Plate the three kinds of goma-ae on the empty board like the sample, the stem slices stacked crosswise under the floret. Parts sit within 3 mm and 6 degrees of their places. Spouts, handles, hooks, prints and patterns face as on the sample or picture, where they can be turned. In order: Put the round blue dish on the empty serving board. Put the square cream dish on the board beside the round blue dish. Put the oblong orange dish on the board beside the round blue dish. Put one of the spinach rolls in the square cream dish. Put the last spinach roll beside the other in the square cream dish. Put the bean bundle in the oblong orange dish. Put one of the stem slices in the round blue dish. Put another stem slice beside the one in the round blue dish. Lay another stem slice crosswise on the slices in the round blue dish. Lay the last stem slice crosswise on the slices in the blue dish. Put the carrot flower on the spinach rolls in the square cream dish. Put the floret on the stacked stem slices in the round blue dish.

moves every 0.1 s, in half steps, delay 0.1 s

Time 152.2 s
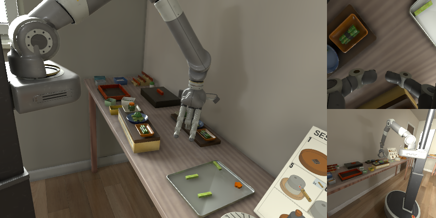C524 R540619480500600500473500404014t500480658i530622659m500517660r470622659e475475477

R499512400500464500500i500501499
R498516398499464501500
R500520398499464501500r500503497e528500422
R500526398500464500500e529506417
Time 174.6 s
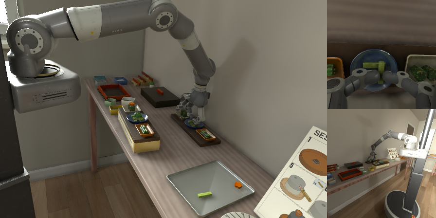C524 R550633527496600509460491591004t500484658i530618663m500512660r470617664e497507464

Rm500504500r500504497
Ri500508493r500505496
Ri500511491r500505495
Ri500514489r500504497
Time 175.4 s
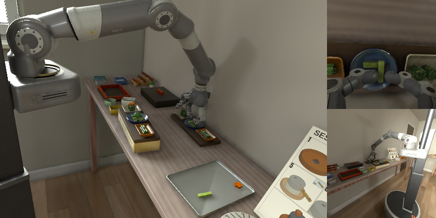C524 R550633527496600509460491591012t500481658i530625657m500516660r470624658e497507464

R500474500
R499470501e497484491
R499470501
R500476500
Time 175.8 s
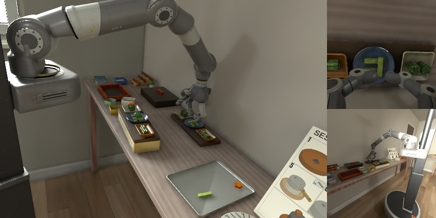C524 R550627528496600509460491591012t500481658i530624657m500516660r470625657e497503462

R500486500
hold
hold
hold
R500490486t500499500m500502500
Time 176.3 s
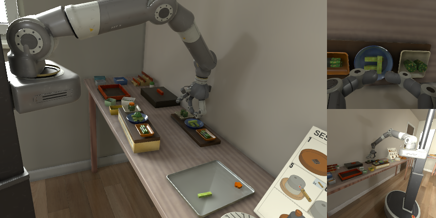C524 R550625528496600509460491591012t500481658i530624657m500516660r470625657e496501462

R500480470
R499474441m500501500
R497476415499502501500
R498478398
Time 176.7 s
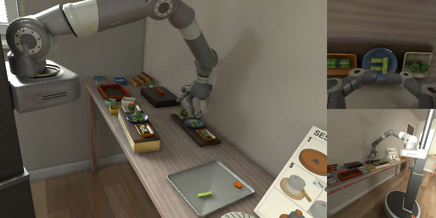C524 R550621521497600509460491591014t500480658i530624657m500518660r470625657e496496457

R498482392497502500500
R498488390497502500500
R496492391499502501500
R499496391499502501500
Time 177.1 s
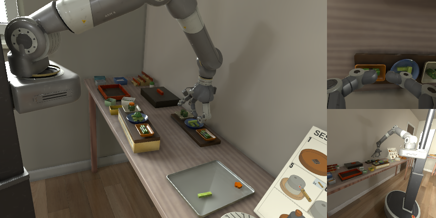C524 R550617498497600507462492592015t500480658i530624657m500518660r470625657e493487442

R498500390499504501500
R496502391
R496504391497502500500
R499506391e488494437
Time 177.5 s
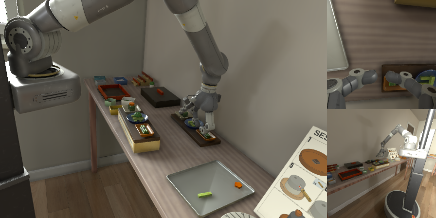C524 R549617473497600507463492593015t500480658i530624657m500518660r470625657e490482428

R498510390497502500500
R498512390
R496514391499504499500
R498518392
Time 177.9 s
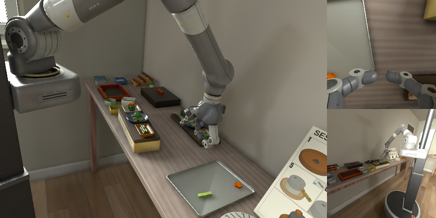C524 R549619449497600506464494593015t500480658i530624657m500518660r470625657e487480415

R498520392499502501500
R498526392499502501500
R498530395
R499532405499502499500
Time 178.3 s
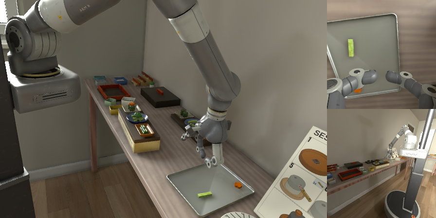C524 R548624425497600505466494594015t500480658i530624657m500518660r470625657e485483402

R497532421
R499528446499502499500
R500522467
R499512487
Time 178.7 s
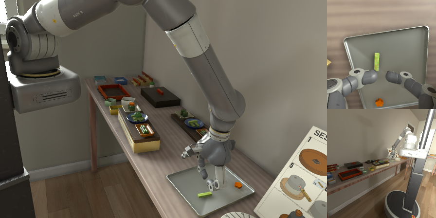C524 R548631408498600505468494594015t500480658i530624657m500518660r470625657e484488393

hold
hold
hold
R500514500
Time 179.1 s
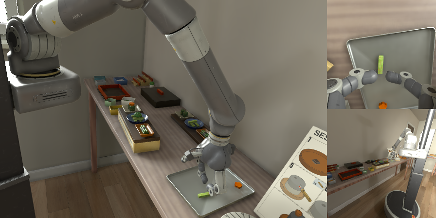C524 R548632406498600505468495595015t500480658i530624657m500518660r470625657e484489393

R499528501
R499532501
R500528500
R499524499
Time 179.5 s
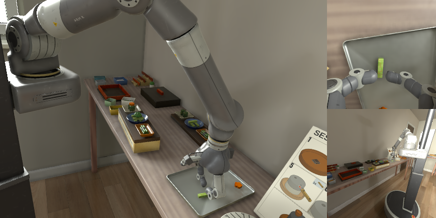C524 R548637406498600505468495595015t500480658i530624657m500518660r470625657e486492393

R500516500
R499508501
R499502501
hold
